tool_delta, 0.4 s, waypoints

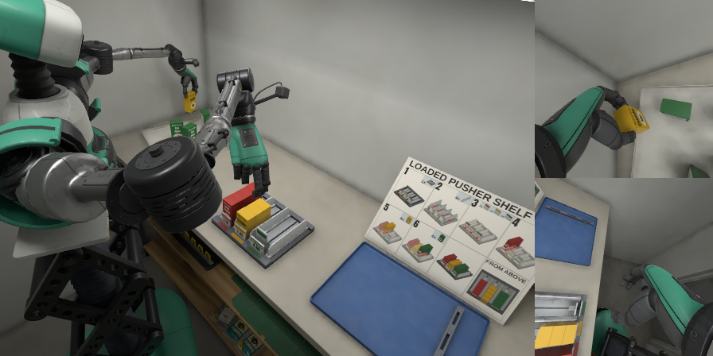R -5 438 573, -2 99 16, 35 16 -92, 51, tips 15 14 124, 24 80 126, 6 80 125, -10 40 66, -22 39 60. L -341 597 1440, -7 99 -13, -36 -15 -92, 45, tips 15 -17 124, 24 -77 126, 7 -77 125, -10 -42 56, -22 -41 51. Base. Camera 772, 4 60 80, 100 -6 0

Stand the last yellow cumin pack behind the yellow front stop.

R500500500501501500499t500499500i500501500m500501500r500500500l500500499 L500504472499499502486t504459486i497523495m499522493r500500500l500500500 B500500500
